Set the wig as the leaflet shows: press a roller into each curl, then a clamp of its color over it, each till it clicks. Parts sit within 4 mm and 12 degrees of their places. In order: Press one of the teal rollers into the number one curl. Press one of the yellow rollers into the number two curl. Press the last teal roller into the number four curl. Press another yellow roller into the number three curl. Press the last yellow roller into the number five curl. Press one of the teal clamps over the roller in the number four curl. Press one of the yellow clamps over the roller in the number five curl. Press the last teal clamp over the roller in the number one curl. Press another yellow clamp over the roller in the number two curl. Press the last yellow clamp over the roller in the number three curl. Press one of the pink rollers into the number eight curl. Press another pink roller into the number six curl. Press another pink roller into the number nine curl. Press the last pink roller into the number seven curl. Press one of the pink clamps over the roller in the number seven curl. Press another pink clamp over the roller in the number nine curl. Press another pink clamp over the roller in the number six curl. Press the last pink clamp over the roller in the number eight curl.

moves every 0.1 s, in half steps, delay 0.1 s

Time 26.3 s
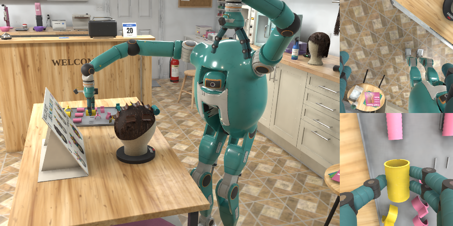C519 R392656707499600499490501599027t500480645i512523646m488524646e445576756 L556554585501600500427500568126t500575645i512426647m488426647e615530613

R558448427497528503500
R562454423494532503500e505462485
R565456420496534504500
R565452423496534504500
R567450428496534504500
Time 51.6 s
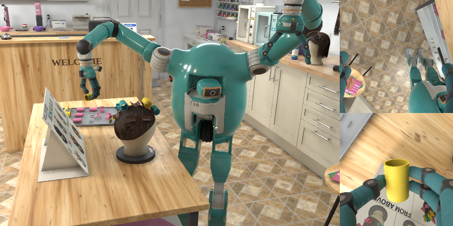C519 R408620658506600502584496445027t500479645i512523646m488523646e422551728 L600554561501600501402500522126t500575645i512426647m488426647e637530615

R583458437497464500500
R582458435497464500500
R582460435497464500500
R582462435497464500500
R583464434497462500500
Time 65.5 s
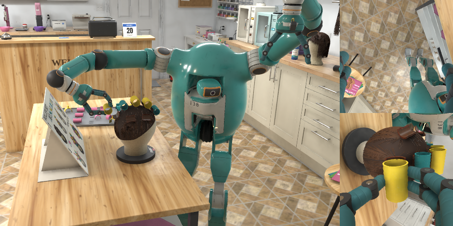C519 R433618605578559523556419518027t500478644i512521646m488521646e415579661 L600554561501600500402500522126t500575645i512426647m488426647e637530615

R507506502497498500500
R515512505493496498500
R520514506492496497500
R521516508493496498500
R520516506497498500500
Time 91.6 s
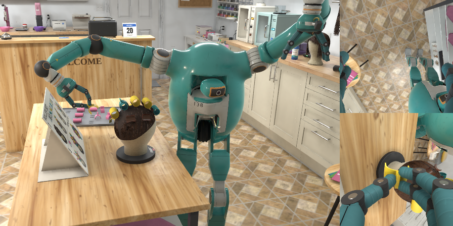C519 R409620623570570517563429531001t500492646i512511646m488509647e409565674 L621554573500600501400500504126t500575645i512426647m488426647e648530633

R552476430503502489500
R557474426506500483500
R542480442508498485500
R526484463508498488500
R517486474505498487500
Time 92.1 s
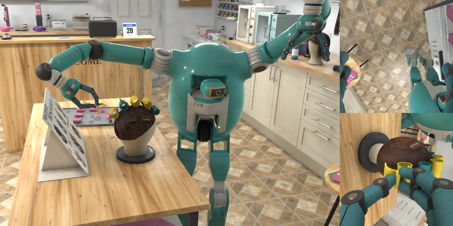C519 R421614607577560521554421527001t500492646i512511646m488509647e411569660 L621554572500600501400500504126t500575645i512426647m488426647e647530633

R515488475503498489500e516492453
R519494480503498492500e516484464
R526502487503498494500
R521510497503498497500
hold
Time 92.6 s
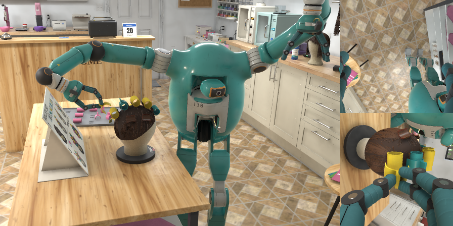C519 R426613603581554524548416525001t500492646i512511646m488509647e414568653 L621554572500600501400500504126t500575645i512426647m488426647e648530632

hold
R500500500
hold
R506504500493496501500
R511508503483490502500
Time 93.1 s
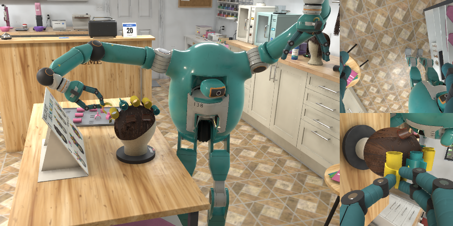C519 R427613603580555524548417528001t500492646i512511646m488509647e413568654 L621554572500600501400500504126t500575645i512426647m488426647e648530632

R517512506476488503500
R521514508474488505500
R522516507481492504500
R522516507
R520516506
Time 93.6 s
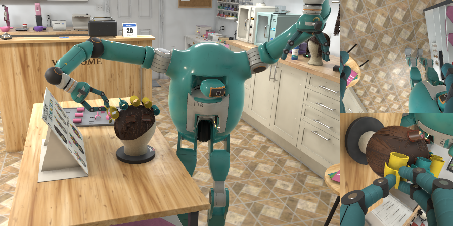C519 R432617605577561521548425545001t500492646i512511646m488509647e411565661 L621554573500600501400500504126t500575645i512426647m488426647e648530632

R517514506
R515512505
R518514505500498500500t500509496m500493497
R518512505t500510495i500494498m500492497
Rt500511495i500493498m500491497
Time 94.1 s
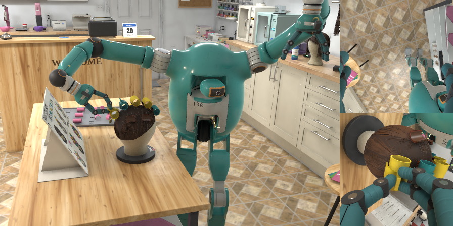C519 R434619605577561520548425546000t500493645i512510646m488508646e411565663 L620554573501600501400501504126t500575645i512426647m488426647e647530632

hold
hold
R508506503
R503500500
R499496499
R496494498
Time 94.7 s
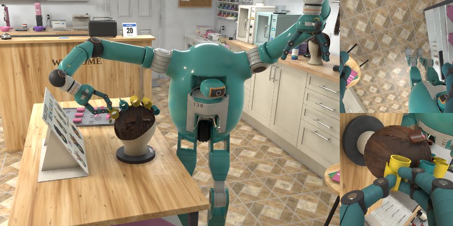C519 R434619605577561521547425546000t500492645i512510646m488508646e411566662 L621554573500600501400500504126t500575645i512426647m488426647e648530632

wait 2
R496496498
hold
Rt500509496i500495498m500494497
R499498499t500503499i500498499m500498499
R501500499t500499500i500501500m500501500
Rt500498500i500502500m500502500
R500500500t500497500i500503500m500503500
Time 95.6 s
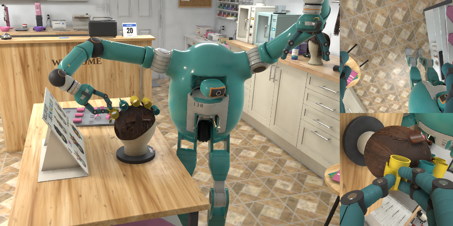C519 R434619605577561521547425546004t500490646i512511646m488509647e411566662 L621554573500600501400500504126t500575645i512426647m488426647e648530633

Rt500496500i500504500m500504500
R497498500t500486499i500513500m500512500
R486490497t500485499i500514500m500514500
R472484496499500501500t500489499i500509500
R459492505497498508500
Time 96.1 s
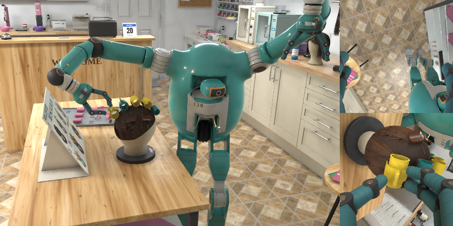C519 R431617605576561521548425546032t500475645i512525646m488522647e411566661 L621554573500600501400500504126t500575645i512426647m488426647e648530632

R453504519492496515500
R458526537489494524500
R468546548488492528500
R480548546488490528500
R484540536489492524500
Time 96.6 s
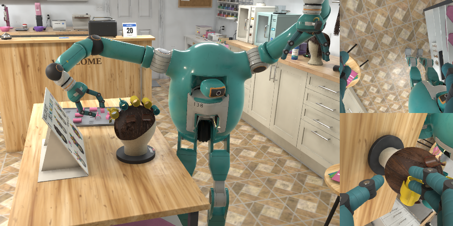C519 R421625614561577518559441556034t500474645i512525646m488525647e410563672 L621554573500600501400500504126t500575645i512426647m488426647e648530632

R489530524491494517500
R494520514494496511500
R498510507
R500502503500500503500
hold
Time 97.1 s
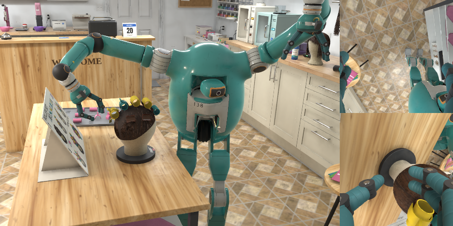C519 R419630618552584516562449560034t500474645i512525646m488525647e409562677 L621554573500600501400500504126t500575645i512426647m488426647e648530632

hold
B499501497
B496502489
B492505477
B488507464
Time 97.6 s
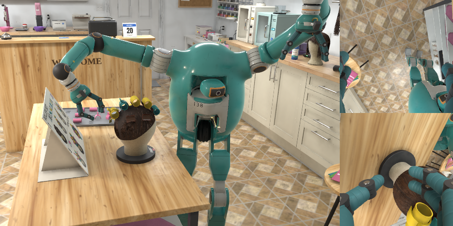C519 R418630623553584515564449558034t500474645i512525646m488525647e410562683 L617554571501600501400500507126t500575645i512426647m488426647e647530631

R500498503 B484510453
B481512443
B478514435
B476516429
B475517426
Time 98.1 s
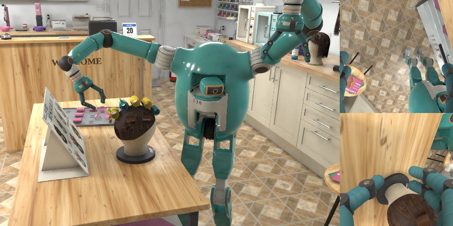C519 R414630663555584502575449542034t500474645i512525646m488525647e419562723 L597554569501600501404501529126t500575645i512426647m488426647e638530620

B475517423
B475517423
B475516425
B477515429
B479514436
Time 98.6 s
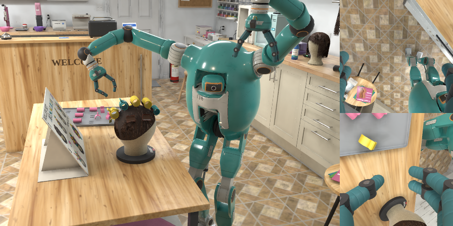C519 R421630714553584487584450519034t500474645i512525646m488525647e443562770 L571554572501600500416501555126t500575645i512426647m488426647e625530610

B481513443
B484510453
B488507464
B492505476
B496502489
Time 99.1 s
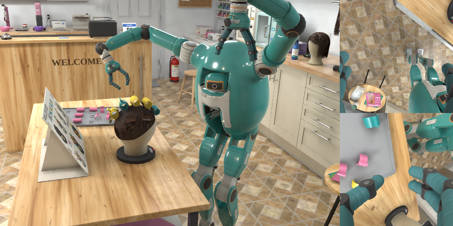C519 R432630742550584478586450505034t500474645i512525646m488525647e463562793 L557554577501600500426501568126t500575645i512426647m488426647e616530606

hold
hold
hold
hold
hold
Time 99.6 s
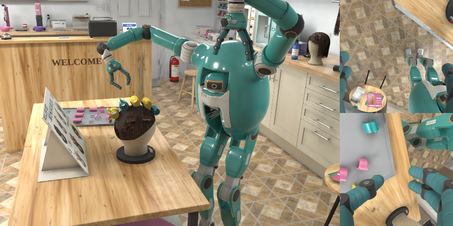C519 R432630742550584478586450505034t500474645i512525646m488525647e463562794 L557554577501600500427500568126t500575645i512426647m488426647e616530606

R503506503501498504500
R505514506502498511500
R508520512504496516500
R511526515505494520500
R512534516508492523500
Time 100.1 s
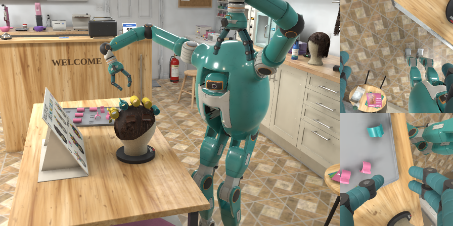C519 R434634744541589482591459507034t500474645i512525646m488525647e467561798 L557554577501600500427500568126t500575645i512426647m488426647e616530606

R515538519509492527500
R516540520510492532500
R516540520510490532500
R516542520510490529500
R515542519509490527500
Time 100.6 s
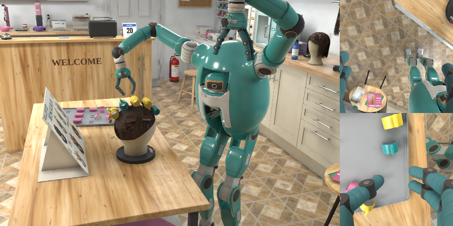C519 R437646750516598493598484512035t500474645i512525646m488525647e474559804 L557554577501600500427500568126t500575645i512426647m488426647e616530606

R514540515509492524500
R511538512508494520500
R508534509505496514500
R505528506502496509500
R503516503
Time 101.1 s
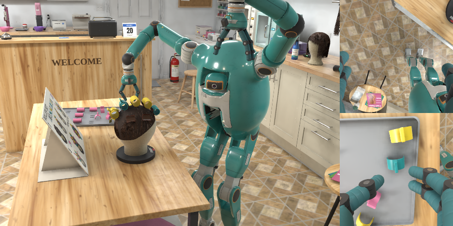C519 R440655753500600500599500517035t500474645i512525646m488525647e475558805 L557554577501600500427500568126t500575645i512426647m488426647e616530606

hold
hold
R499510501t500503500i500496500m500495500
R499520501t500504500i500495500m500494500
R497526500t500504500m500494500
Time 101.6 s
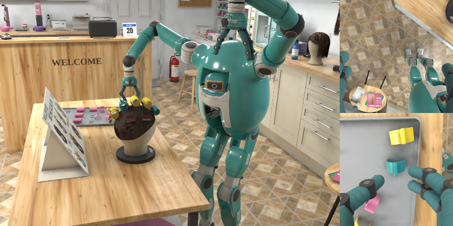C519 R439658753500600500599500517029t500476645i512523646m488522647e474559805 L557554577501600500427500568126t500575645i512426647m488426647e616530606

R497528500t500504500i500495500m500494499
R499526501501498501500t500504500i500495500m500494499
R500522500t500504500i500495500m500495500
R500516500500500500500t500504500i500495500m500496500
R500512500t500504500i500495500m500496500
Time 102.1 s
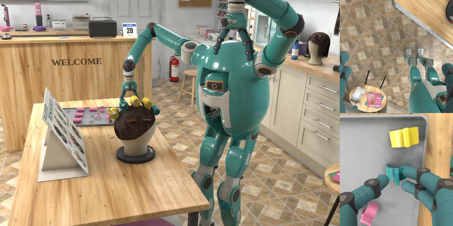C519 R439664753500600500598500518016t500482645i512516646m488514647e471560802 L557554577501600500427500568126t500575645i512426647m488426647e616530606

Rt500504500i500495500m500495500
Rt500504500i500495500
Rt500504500i500495500m500495500
Rt500504500i500495500m500495500
Rt500504500i500495500m500495500
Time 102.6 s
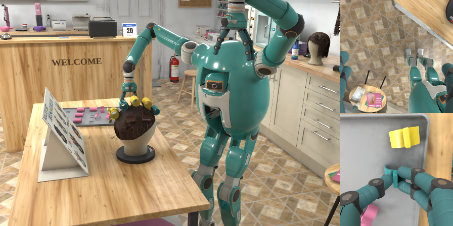C519 R439665753500600500598500517004t500487645i512509647m488508647e471560802 L557554577501600500427500568126t500575645i512426647m488426647e616530606

R500498500t500501499i500499499m500499499
R500484500t500505498i500496498m500496498
R499466499t500509496i500493497m500494497
R500444497t500510496i500492497m500493497
R505432487t500510496m500492497e523494519
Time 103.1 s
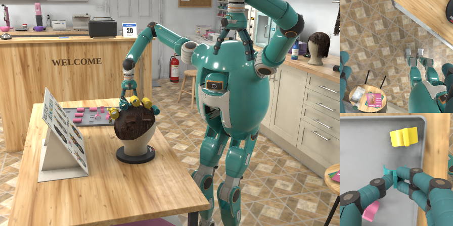C519 R439658753500600500598500517002t500489645i512508647m488507646e474558804 L557554577501600500427500568126t500575645i512426647m488426647e616530606

R514440457501500499500e503504503
R524456426
R531474406503498500500
R532480399504496502500
R534486398503496503500
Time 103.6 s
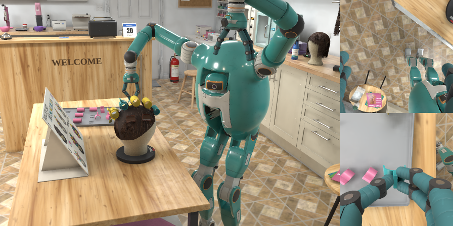C519 R446647734499600502598500519002t500489645i512508647m488507647e467561798 L557554577501600500427500568126t500575645i512426647m488426647e616530605

R534484398501496504500
R537480398501494507500
R538476400501494510500e450508416
R536474401500494511500e457504406
R536472401501494513500e463498398
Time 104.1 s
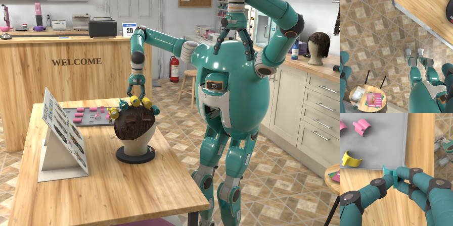C519 R455641706492600503597507524002t500489645i512508647m488507647e454563776 L557554577500600500427500568126t500575645i512426647m488426647e616530606

R539472404501494513500
R538464402497494517500
R542470407498494518500
R543466408498494521500
R546464408496494522500e509482383
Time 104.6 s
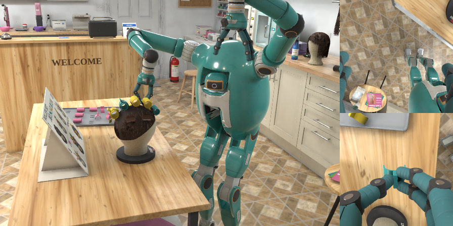C519 R466632681476597502593523529002t500489645i512508647m488507647e449563746 L557554577501600500427500568126t500575645i512426647m488426647e616530606

R549464409493494522500e520476383
R550464410492496524500
R551464414493496525500
R554464414492494527500
R557464414489494526500
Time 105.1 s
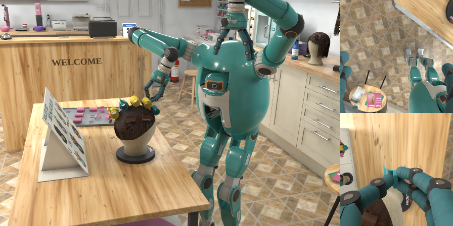C519 R479622657455589495584545531002t500489645i512508647m488507647e458557715 L557554577501600500427500568126t500575645i512426647m488426647e616530606

R560466417488496528500
R561468419486496529500e586460407
R563472420486496529500e597452416
R561472425485496528500e602456428
R549484433486496524500e594470440
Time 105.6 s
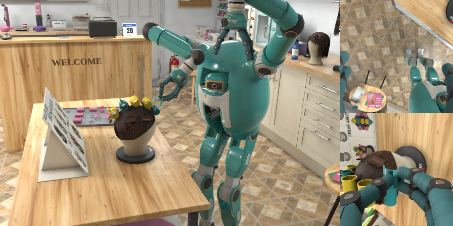C519 R495614635433573484568568527002t500489645i512508647m488507647e481548691 L557554577501600500427500568126t500575645i512426647m488426647e616530605

R535492441489496521500e575488455
R510506458492498515500e541508470
R493512474495498507500e515510486
R489514488499498501500
hold
